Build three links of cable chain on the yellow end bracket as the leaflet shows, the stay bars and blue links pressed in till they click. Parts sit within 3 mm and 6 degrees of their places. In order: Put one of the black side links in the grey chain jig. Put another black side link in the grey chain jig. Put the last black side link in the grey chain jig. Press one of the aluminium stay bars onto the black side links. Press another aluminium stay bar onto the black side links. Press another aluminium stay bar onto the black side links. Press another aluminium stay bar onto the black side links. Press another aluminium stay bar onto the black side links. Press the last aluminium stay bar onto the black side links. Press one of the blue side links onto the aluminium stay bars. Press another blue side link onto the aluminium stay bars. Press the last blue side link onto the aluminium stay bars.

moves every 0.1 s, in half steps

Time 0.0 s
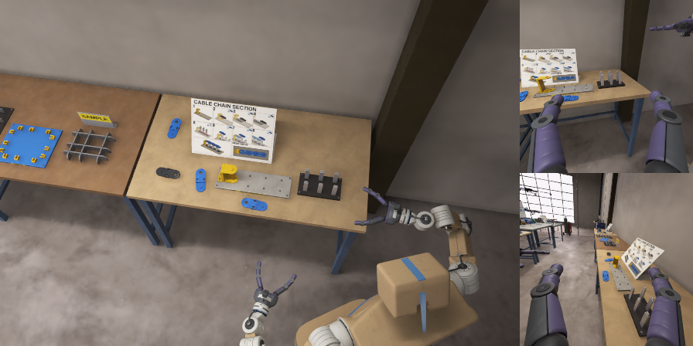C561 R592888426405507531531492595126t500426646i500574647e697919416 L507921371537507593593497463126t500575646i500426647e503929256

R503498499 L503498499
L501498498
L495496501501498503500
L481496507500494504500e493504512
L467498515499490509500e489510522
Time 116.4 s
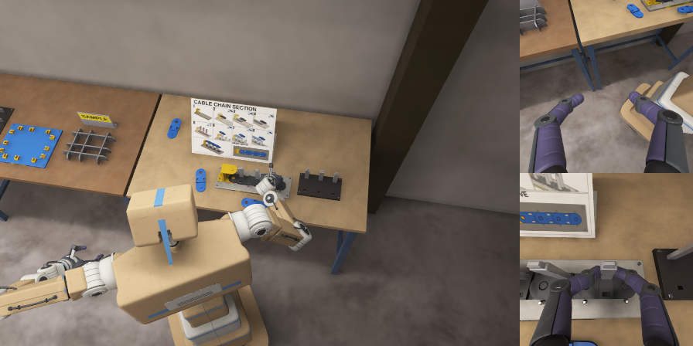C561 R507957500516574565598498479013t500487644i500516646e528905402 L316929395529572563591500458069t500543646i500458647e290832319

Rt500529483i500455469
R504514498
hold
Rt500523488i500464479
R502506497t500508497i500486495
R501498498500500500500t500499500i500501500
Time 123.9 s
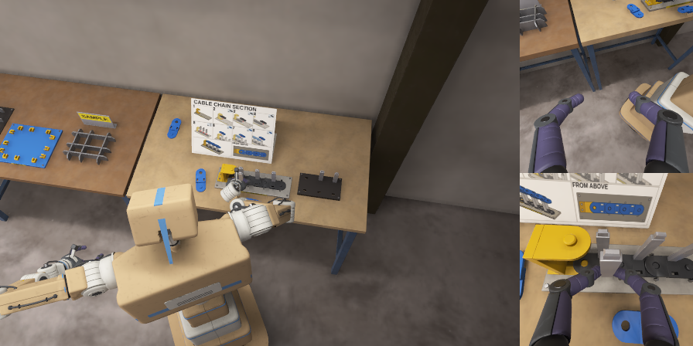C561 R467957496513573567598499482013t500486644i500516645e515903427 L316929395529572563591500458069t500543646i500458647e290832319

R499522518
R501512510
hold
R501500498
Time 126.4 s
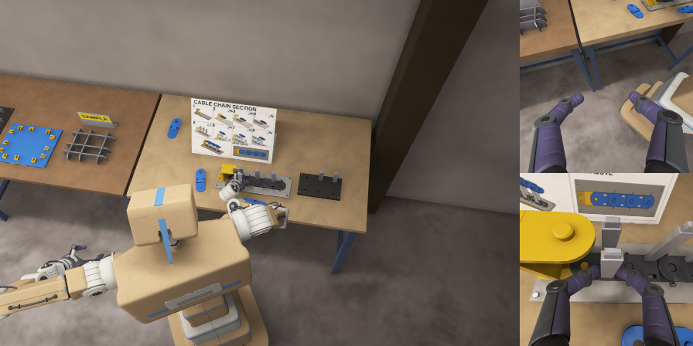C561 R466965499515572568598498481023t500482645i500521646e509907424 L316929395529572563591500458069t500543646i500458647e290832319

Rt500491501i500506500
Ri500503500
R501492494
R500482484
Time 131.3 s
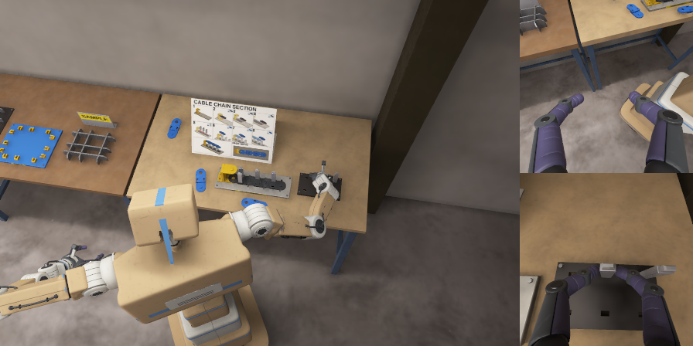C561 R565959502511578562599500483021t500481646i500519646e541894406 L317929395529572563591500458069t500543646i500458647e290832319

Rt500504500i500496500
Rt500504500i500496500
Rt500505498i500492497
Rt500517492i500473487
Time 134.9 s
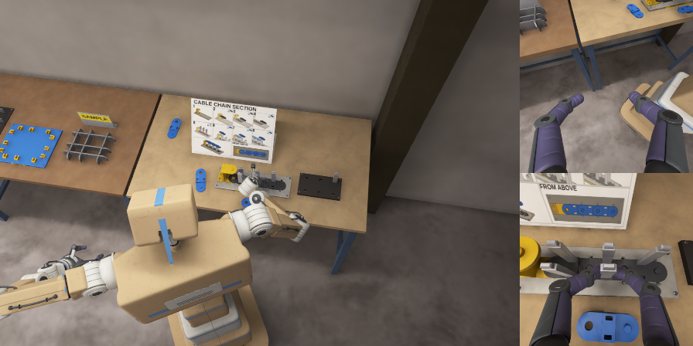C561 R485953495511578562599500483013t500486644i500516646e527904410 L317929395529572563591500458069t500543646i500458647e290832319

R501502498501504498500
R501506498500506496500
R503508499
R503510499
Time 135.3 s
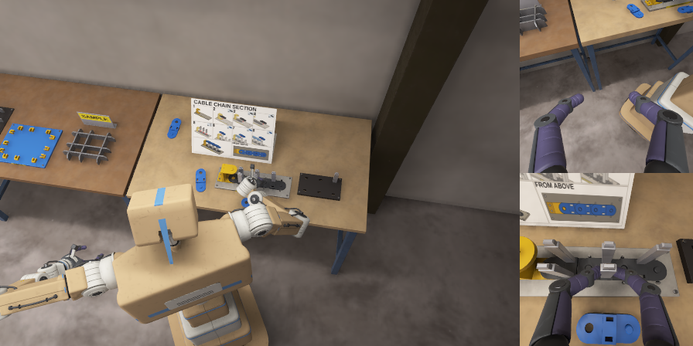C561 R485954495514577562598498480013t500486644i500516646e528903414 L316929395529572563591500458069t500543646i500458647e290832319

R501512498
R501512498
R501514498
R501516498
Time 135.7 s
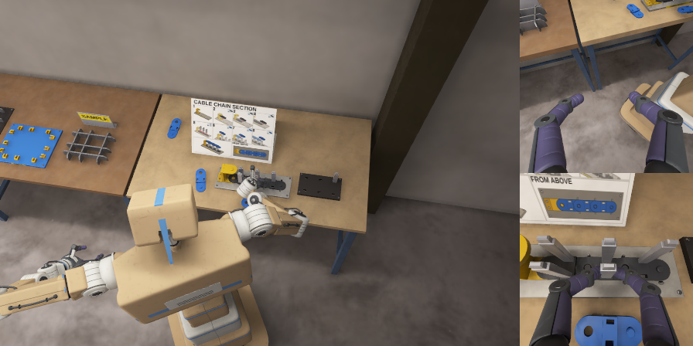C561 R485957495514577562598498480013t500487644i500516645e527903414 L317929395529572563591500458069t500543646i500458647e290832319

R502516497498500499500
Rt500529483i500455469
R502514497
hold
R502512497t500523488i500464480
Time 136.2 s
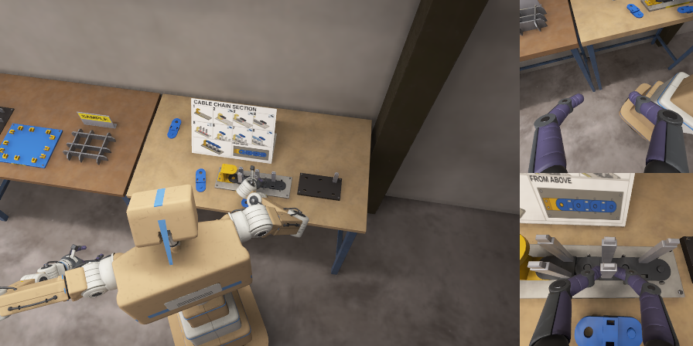C561 R485957495515577562598498480013t500487644i500516645e527903415 L316929395529572563591500458069t500543646i500458647e290832319

R502504497500500500500t500508497i500486495
R501498498t500499500i500501500
R501498498t500497500i500502500
R501498498t500495500i500504500
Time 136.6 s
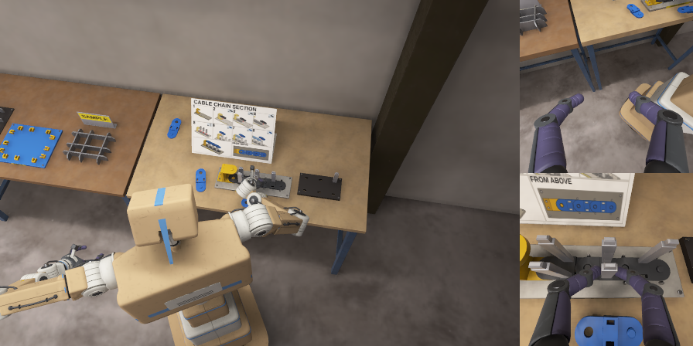C561 R485957495515577562598498480018t500485644i500519646e527902415 L316929396529572563591500458069t500543646i500458647e290832319

Rt500489501i500508500
Rt500489501i500509500
Ri500506500
Rt500497501
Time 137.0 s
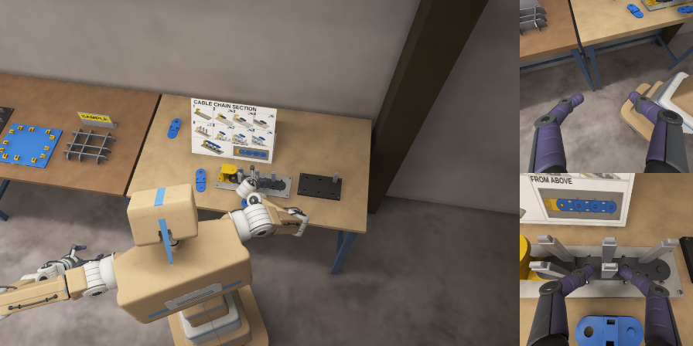C561 R485957495515577562598498480038t500473646i500528647e527903415 L316929395529572563591500458069t500543646i500458647e290832319

Ri500500501
R503498499
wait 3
R501484487
R501470475
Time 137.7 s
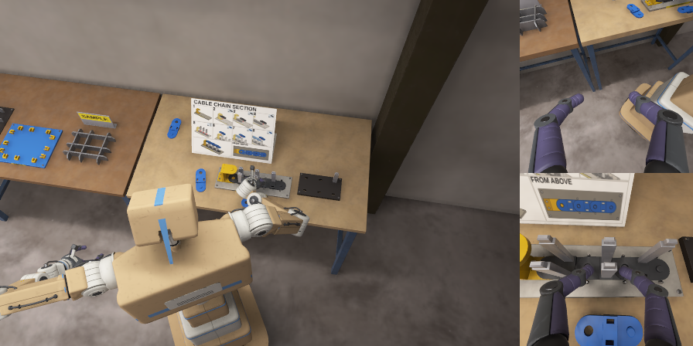C561 R485956494515577562598498480038t500473646i500527647e528902415 L316929395529572563591500458069t500543646i500458647e290832319

R515464472
R533464473
R558470477
R580476483502500501500
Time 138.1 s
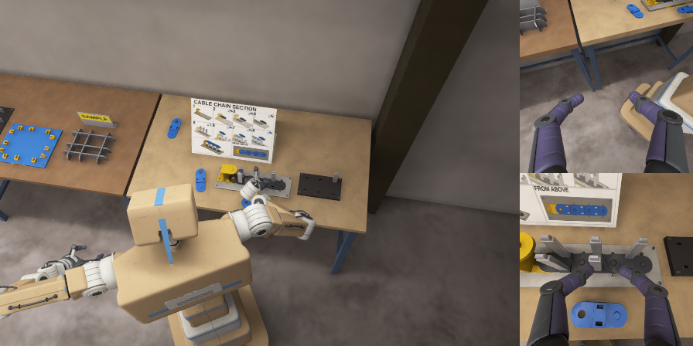C561 R491949489514577562598498480038t500473646i500527647e534900407 L317929395529572563591500458069t500543646i500458647e290832319

R598480489e462542374
R606482492503500499500e439542400
R613486491e444530442
R616490491e476512478
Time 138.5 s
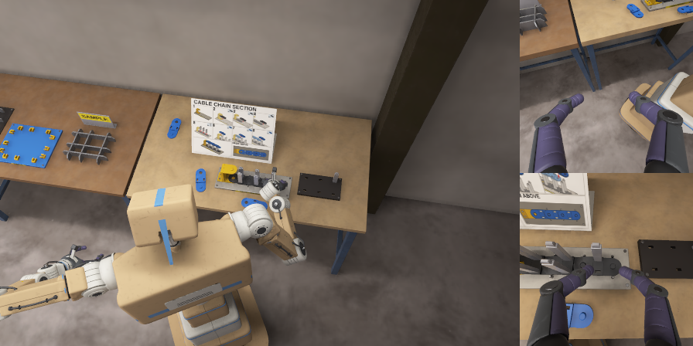C561 R513945487513576564598499481038t500473646i500527647e522909386 L316929395529572563591500458069t500543646i500458647e290832319

R618492490500500500500e514492497
R613490491
R613490491500498500500
R614492494
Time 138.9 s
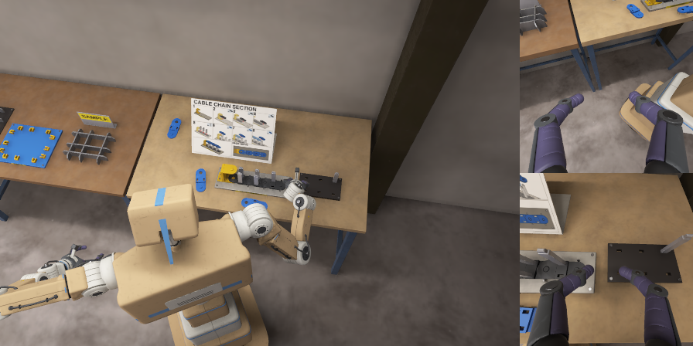C561 R537944485513576564598499481038t500473646i500527647e528906385 L317929395529572563591500458069t500543646i500458647e290832319

R614494497
R613494498500500500500
R609496501502500501500
R611502502
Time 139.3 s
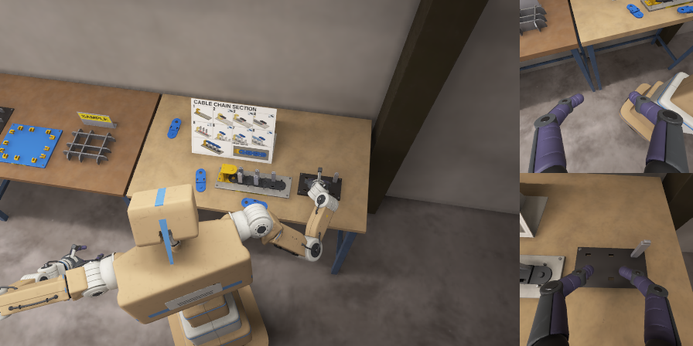C561 R559943485512576564598500482038t500473646i500527647e538899388 L317929395529572563591500458069t500543646i500458647e290832319

R603510508
R584518516500500500500
R562528526
R536536533
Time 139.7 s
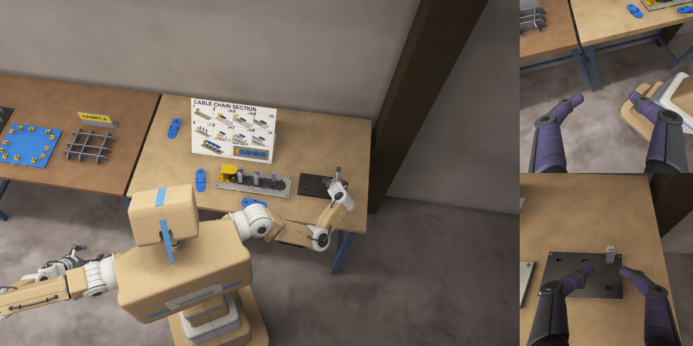C561 R580948488510575565599501483038t500473646i500527647e544892396 L317929395529572563591500458069t500543646i500458647e290832319

R516534531
R505526522
R501514514
R499506506
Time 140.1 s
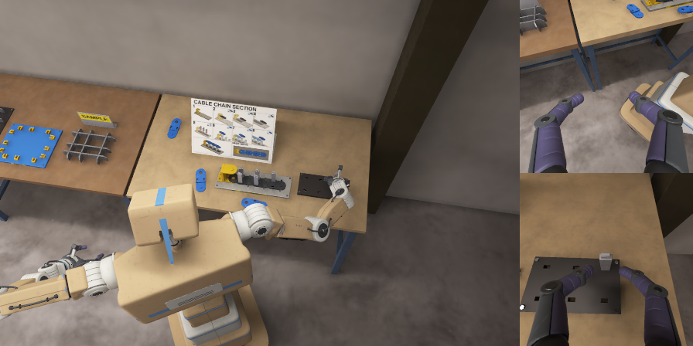C561 R582954494511575565598501483038t500473646i500527647e544891404 L317929396529572563591500458069t500543646i500458647e290832319

hold
hold
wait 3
R499496497
R498496496
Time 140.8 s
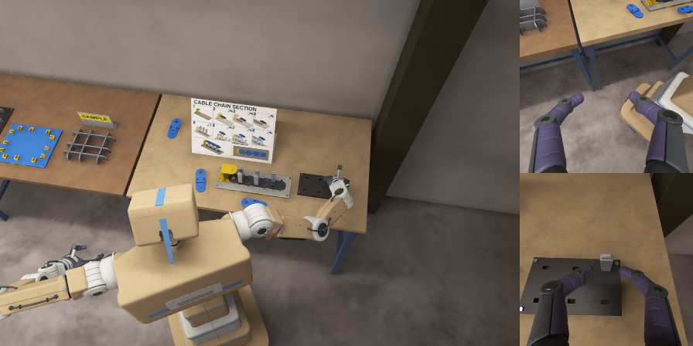C561 R582954494511576565598500482038t500473646i500527647e544892404 L317929395529572563591500458069t500543646i500458647e290832319

hold
hold
R502510513t500504500i500495500
R503522523t500505500i500494500
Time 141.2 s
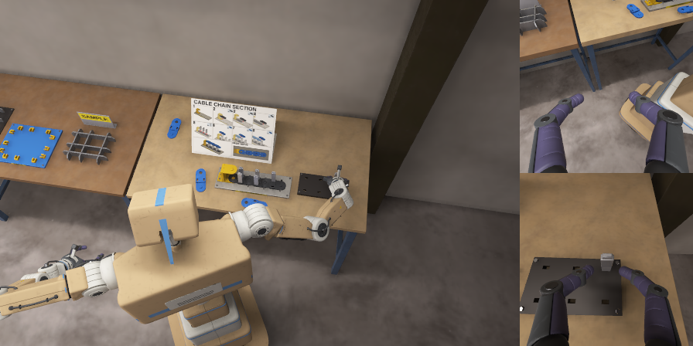C561 R582955494511576565598500482038t500473646i500527647e544892405 L317929395529572563591500458069t500543646i500458647e290832319

R503522523t500505500i500494500
R503514514t500505500i500494500
Rt500505500i500494500
Rt500505500i500494500
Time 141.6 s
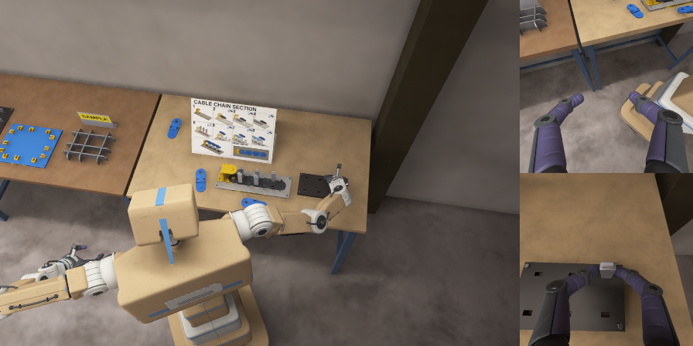C561 R583959499511576565598500482022t500481646i500519647e543890411 L317929396529572563591500458069t500543646i500458647e290832319

R499498497t500505500i500494499
Rt500505500i500497499
Rt500512495i500481492
Rt500523487i500464479
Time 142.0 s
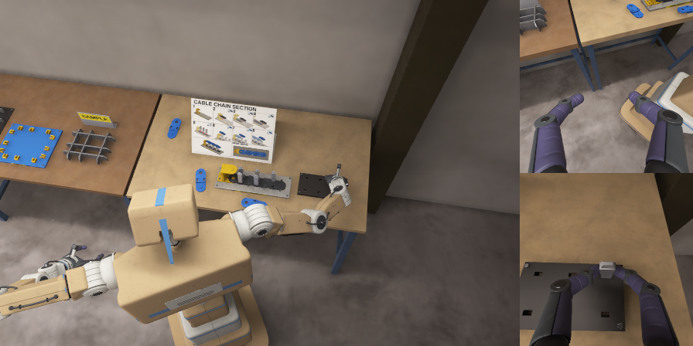C561 R583959499511575565598500482017t500484647i500517647e543890411 L317929395529572563591500458069t500543646i500458647e290832319

Rt500531480i500452466
Ri500454467
Rt500530482i500454467
hold
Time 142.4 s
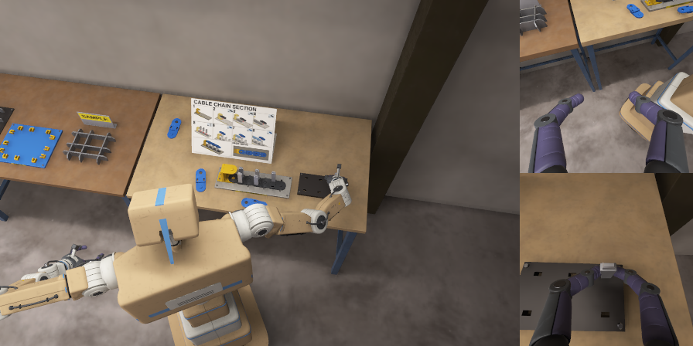C561 R583960499511576565598500482013t500486645i500516646e543890411 L317929395529572563591500458069t500543646i500458647e290832319

R499492497i500453467
R499480497
R495468497
R479464496
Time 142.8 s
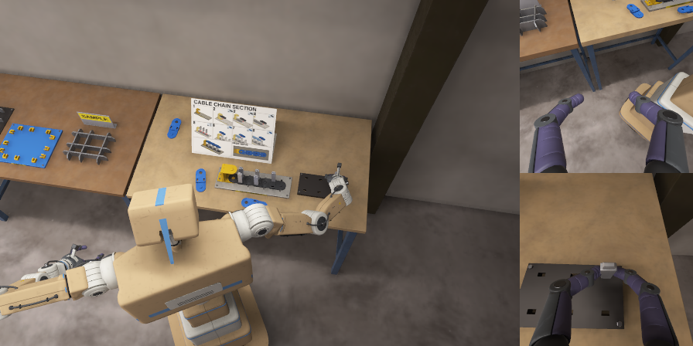C561 R582956499512576565598500482013t500486645i500516646e543891409 L317929396529572563591500458069t500543646i500458647e290832319

R457464493e497514463
R433470490e486526454
R416480489500500500500e475536457
R402484488e467540459
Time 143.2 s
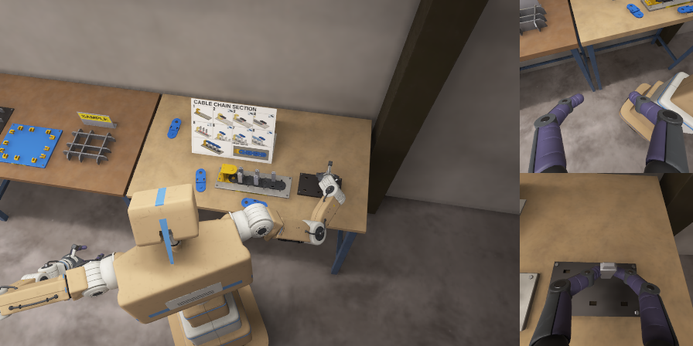C561 R569951497512576564598500482013t500486645i500516646e540896400 L317929395529572563591500458069t500543646i500458647e290832319

R396488486500500500500e462538463
R395490488e459534471
R395492488500500500500e459532475
R397494489e460530478
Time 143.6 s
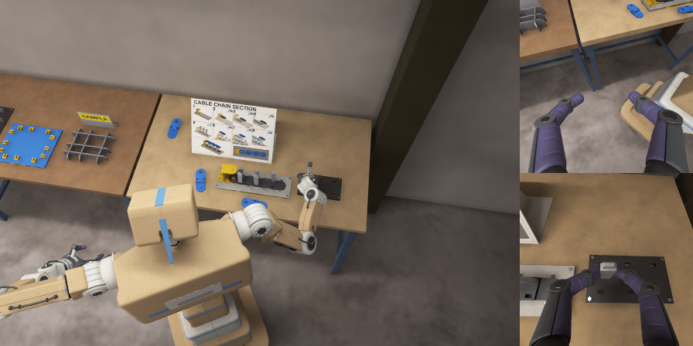C561 R546949495513576564598499481013t500486645i500516646e532904394 L317929395529572563591500458069t500543646i500458647e290832319

R395496488500500500500e458526481
R393496487e458524481
R398496487e464520483
R404498489500500500500e477512488
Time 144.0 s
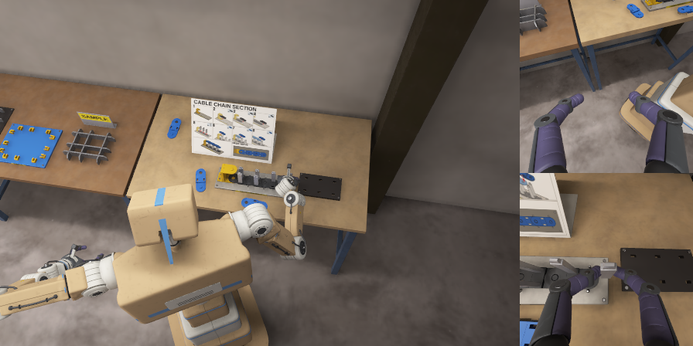C561 R523948492513576564598499481013t500486645i500516646e523909390 L317929395529572563591500458069t500543646i500458647e290832319

R412502491e496502495
R429506494
R443512494
R469518497502500501500
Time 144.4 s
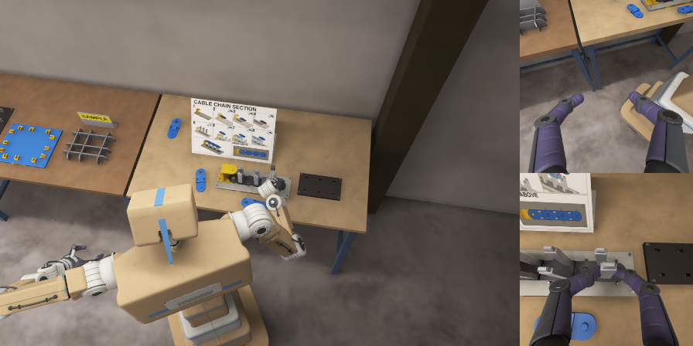C561 R507950491514576563598498481013t500486645i500516646e524909391 L316929395529572563591500458069t500543646i500458647e290832319

R490522501
R499514502
R502504501
hold
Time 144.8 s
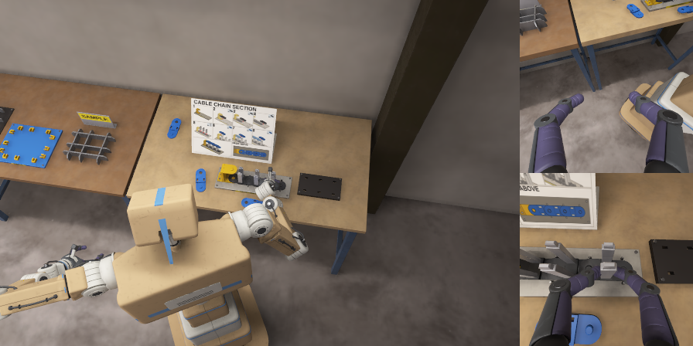C561 R505953491514576564598499480013t500486645i500516646e525908392 L317929395529572563591500458069t500543646i500458647e290832319

R503498499
hold
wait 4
R504498498
hold
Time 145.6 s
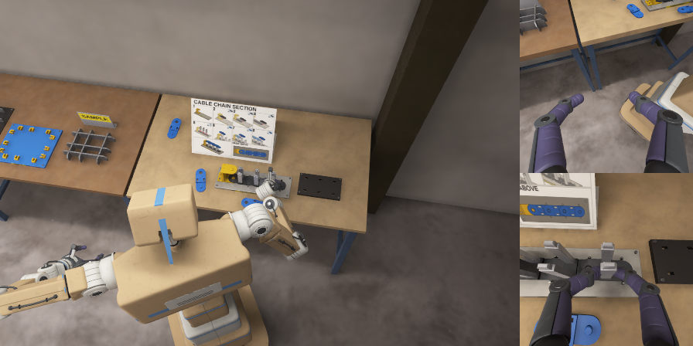C561 R505953491513576564598499481013t500486645i500516646e525908392 L317929395529572563591500458069t500543646i500458647e290832319

R503498499
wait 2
R500502500499502497500
R500506500500504496500
R503508499499504497500
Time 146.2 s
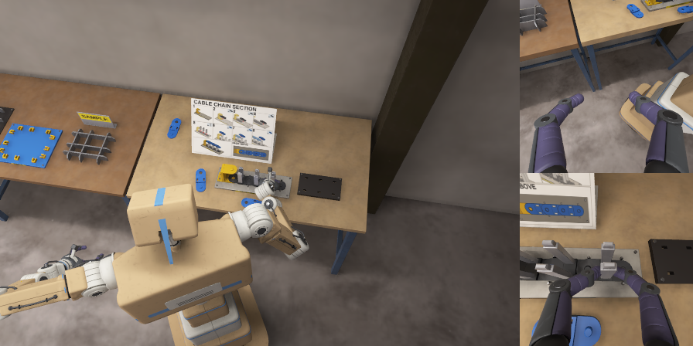C561 R505954492516576564598497479013t500486645i500516646e526907393 L317929395529572563591500458069t500543646i500458647e290832319

R503510499
R501512498
R501514498
R501516498
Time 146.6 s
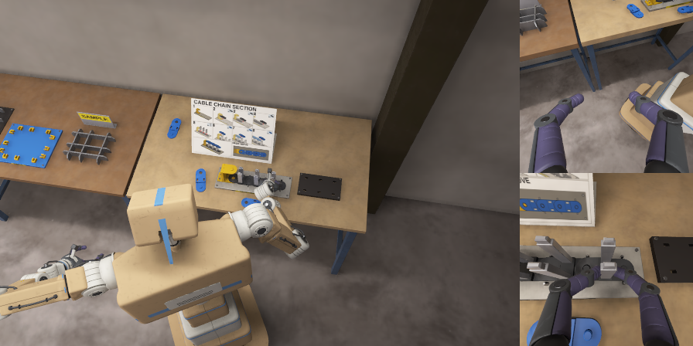C561 R505957492516576563598497478013t500486645i500516646e526908394 L317929395529572563591500458069t500543646i500458647e290832319

R502518497t500529484i500453466
R502518497
R504516498498500499500e505498503
R504516498t500529482i500454467
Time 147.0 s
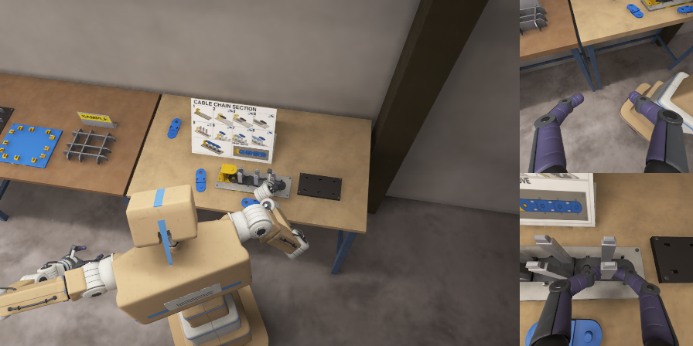C561 R505958492517575564598497478013t500487644i500516646e526907395 L316929395529572563591500458069t500543646i500458647e290832319

hold
Rt500523488i500462478
R504506498498500499500t500508497i500485495
R501498498500500500500t500499500i500501500
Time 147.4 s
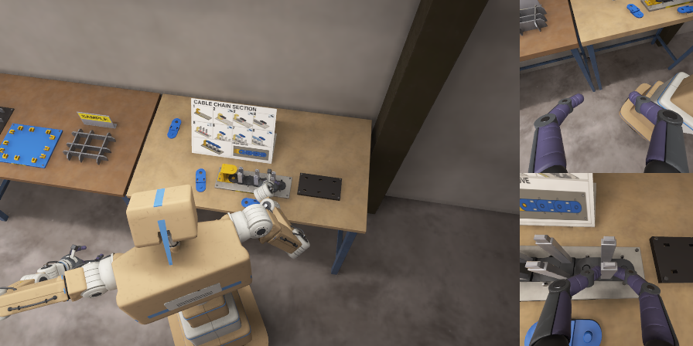C561 R505957492517575564598496478014t500486644i500516646e527907395 L316929395529572563591500458069t500543646i500458647e290832319

R503498499t500497500i500503500
Rt500495500i500504500
R501498498t500488501i500510500
Rt500489501i500509500
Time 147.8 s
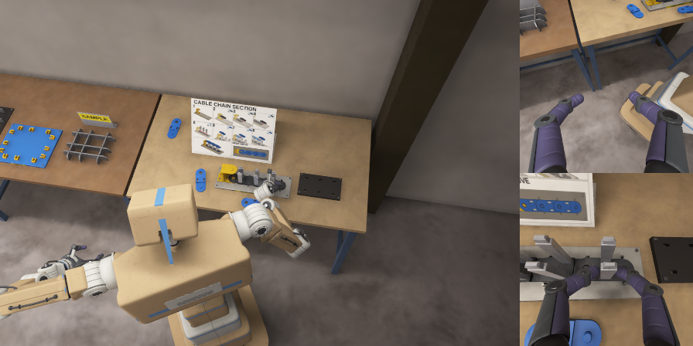C561 R505957492517575564598497478022t500482645i500520647e527907395 L317929396529572563591500458069t500543646i500458647e290832319

Rt500493501i500506500
hold
R502496497t500492501i500508500
R501484487t500485500i500515500
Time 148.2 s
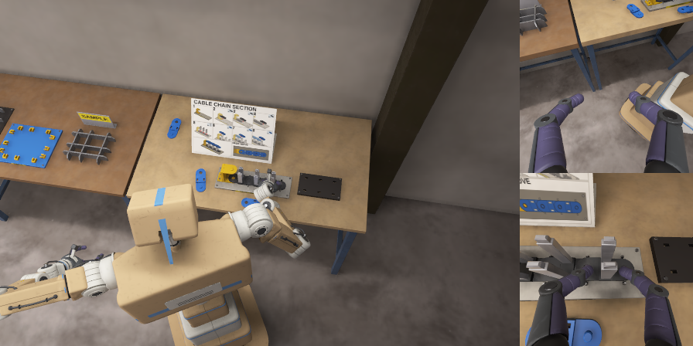C561 R505957492517575564598497478041t500471646i500528647e527907394 L316929395529572563591500458069t500543646i500458647e290832319

R498474476
R495470466t500492500
R494478464
R493504473497498501500e515490498
